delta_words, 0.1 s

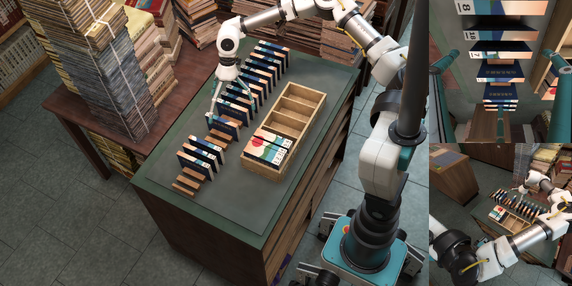R -147 1263 1045, -16 95 -25, 49 -15 -86, 175, tips 0 -107 193, 93 54 193, -92 53 193. Base. Camera 1397, -12 81 57, 99 15 0

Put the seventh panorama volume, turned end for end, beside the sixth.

R down 16 away 1t500513506i489494506m510494506 B500500500
